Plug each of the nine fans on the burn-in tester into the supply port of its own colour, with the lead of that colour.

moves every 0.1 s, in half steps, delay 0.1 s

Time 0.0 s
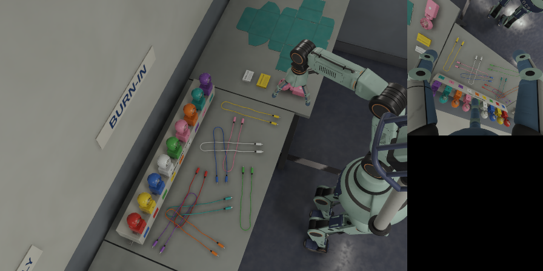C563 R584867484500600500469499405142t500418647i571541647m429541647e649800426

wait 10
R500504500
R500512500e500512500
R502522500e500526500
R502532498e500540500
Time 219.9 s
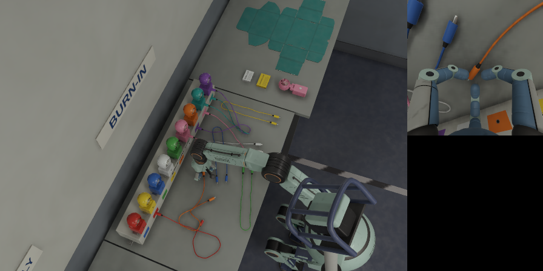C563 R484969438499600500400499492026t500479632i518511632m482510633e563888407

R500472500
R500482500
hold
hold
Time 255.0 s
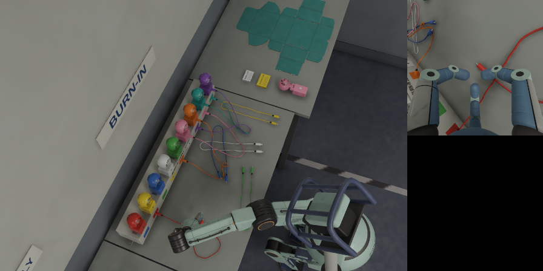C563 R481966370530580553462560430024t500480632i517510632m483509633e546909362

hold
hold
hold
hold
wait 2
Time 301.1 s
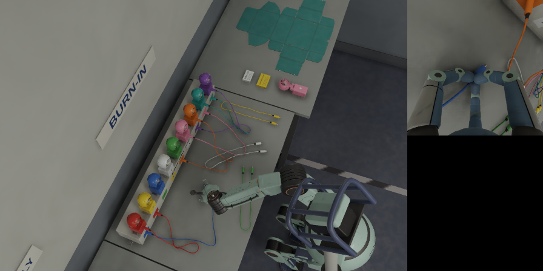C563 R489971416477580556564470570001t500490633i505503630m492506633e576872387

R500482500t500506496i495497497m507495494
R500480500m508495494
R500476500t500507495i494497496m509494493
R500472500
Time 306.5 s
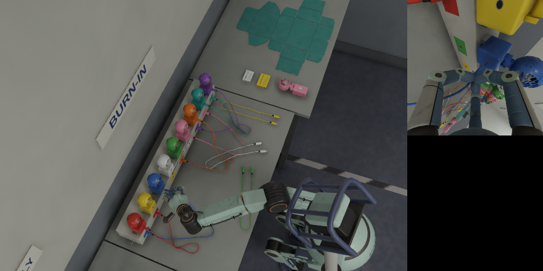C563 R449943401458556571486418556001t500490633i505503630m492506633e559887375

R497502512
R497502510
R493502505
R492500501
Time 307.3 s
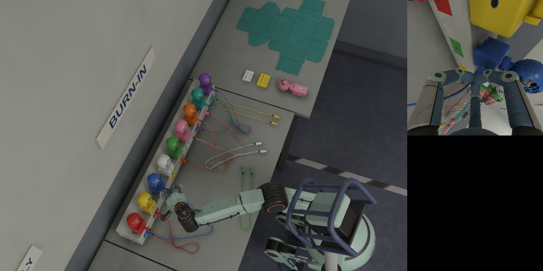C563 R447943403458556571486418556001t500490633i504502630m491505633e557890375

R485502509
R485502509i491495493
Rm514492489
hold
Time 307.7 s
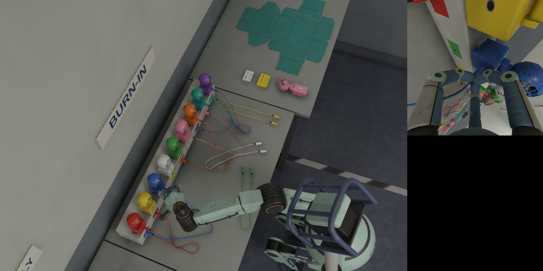C563 R446943404458556571486418556001t500490633i504502630m491505633e556891375

R496500504
R500500502
R504500500
R508500499
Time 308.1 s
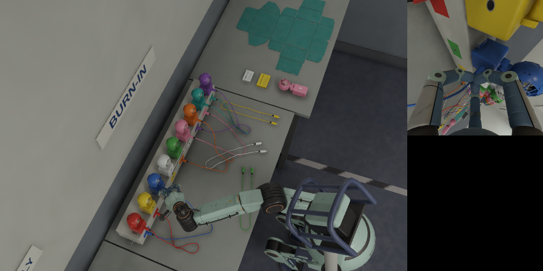C563 R446943404457556571486418556001t500490633i504502630m492506634e556890375

R506500499t500509493i492495494m512493490
R502500500t500510493i490495493m513492489
R500500500t500511492i490494492m513491488
Rt500508495i493496495m510493492
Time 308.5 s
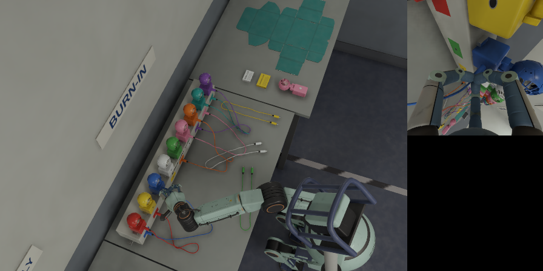C563 R446943404457556571486418556000t500490633i504503631m492506634e557890376

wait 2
Rt500506495i495497496m508494493
Rt500500497i502501499m501498496
Rt500493499i510506501m494502498
Rt500490500i512507502m491504499
Rt500491501
hold
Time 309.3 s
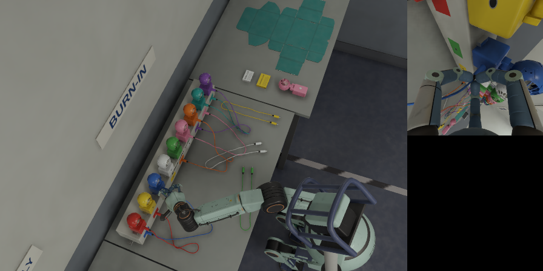C563 R446943404457556571486418556019t500482633i515508632m485509632e557890375

Rt500499500
hold
hold
R500500498
R507494491
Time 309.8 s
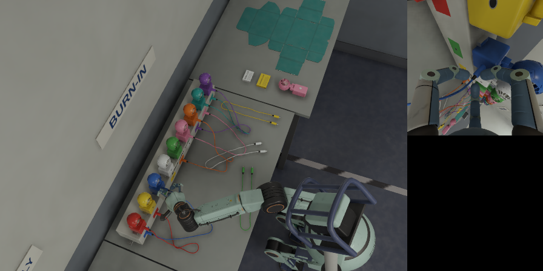C563 R447943403457556571486418556023t500481633i517509633m483510632e557890375

R523484476
R531478473503494492500
R530480485508486483500
R526484499511482475500
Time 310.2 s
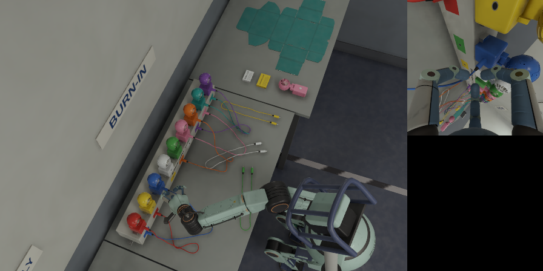C563 R453939399457556571476418551023t500481633i517509633m483510632e561884375

R528488505511480471500
R531490507511480471500
R533492509511480471500
R533496509511480471500
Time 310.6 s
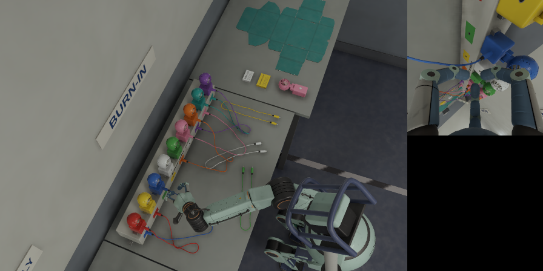C563 R459937401458559569454421540023t500481633i517509633m483510632e567879377

R533498511511480471500
R535500514509480471500
R535500514509482471500
R535502514511482471500
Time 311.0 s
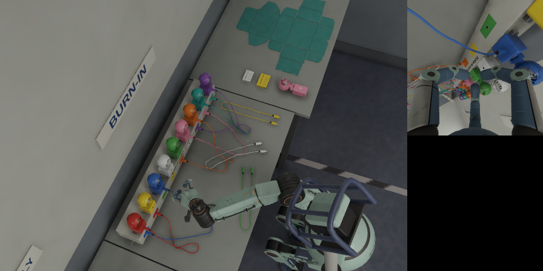C563 R466937403461562568433430525023t500481633i517509633m483510632e573874379

R537502514511480471500
R537502514509480471500
R537504516509480471500
R537504516509480471500
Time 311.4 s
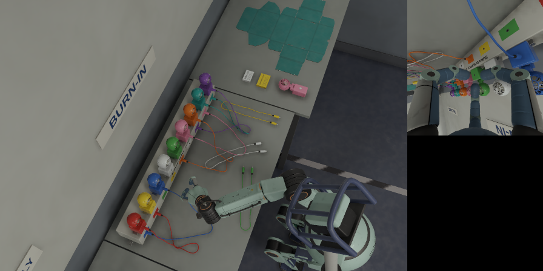C563 R475938407464565567415448506023t500481633i517509633m483510632e578870382

R539506516509480471500
R538506518509480471500
R536506518509478471500
R537506516509480471500
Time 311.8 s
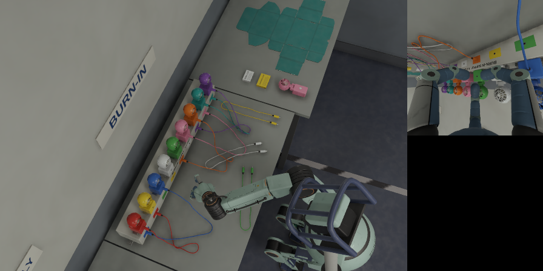C563 R482939410467568566407465490023t500481633i517509633m483510632e584867384

R538508518509480471500
R540510518507480471500
R540508518507480471500
R538510518507480471500
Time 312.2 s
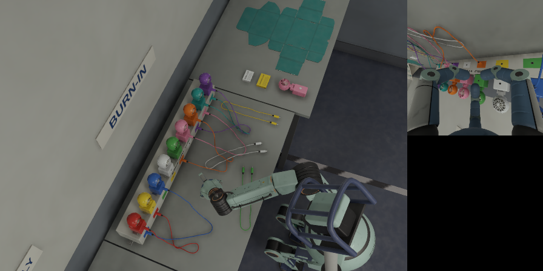C563 R492941415473570565405489472023t500481633i517509633m483510632e589865385

R538510518507480471500
R540512520505478470500
R538512520505478470500
R538512518505480470500
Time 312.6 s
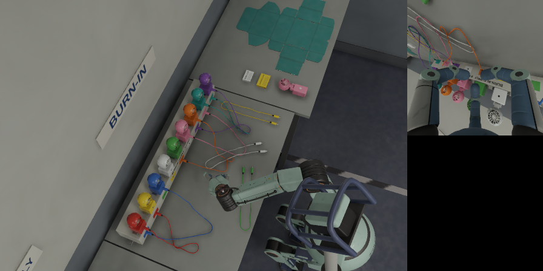C563 R500943418477573565410509458023t500481633i517509633m483510632e594863387

R538512518505480470500
R540514520505480470500
R540516520505478470500
R540516520503480470500
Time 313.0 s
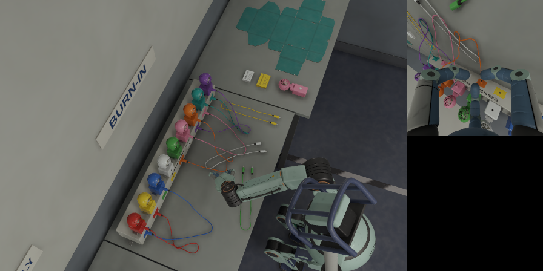C563 R510947423483575564424532443023t500481633i517509633m483510632e598861388

R540516520503480470500
R540518520501478470500
R538518518501480470500
R538520520501480470500
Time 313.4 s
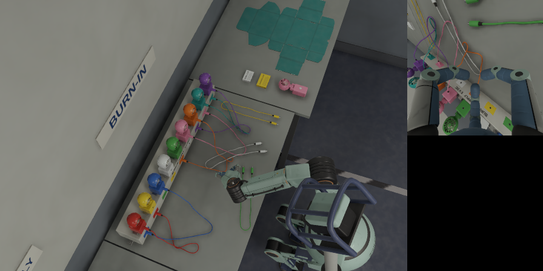C563 R519951427490577563443548433023t500481633i517509633m483510632e601860388

R538522520501480470500
R538522520499480470500
R536524520499480468500
R534528518497480470500
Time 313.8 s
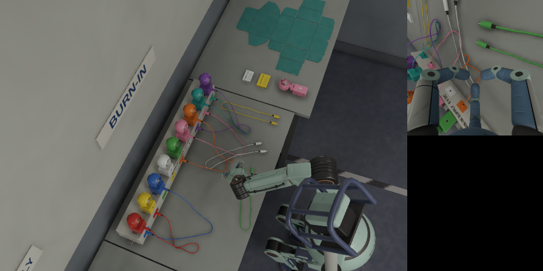C563 R526955431497578562463557426023t500481633i517509633m483510632e602860389

R532530517497480470500
R529536515497484472500
R523546512496490476500
R513540509498496482500
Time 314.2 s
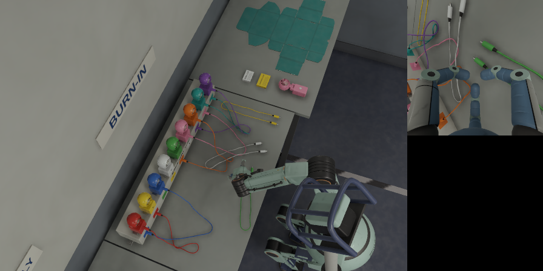C563 R533963435506580560485560422023t500481633i517509633m483510632e598861390

R506520505
hold
hold
hold
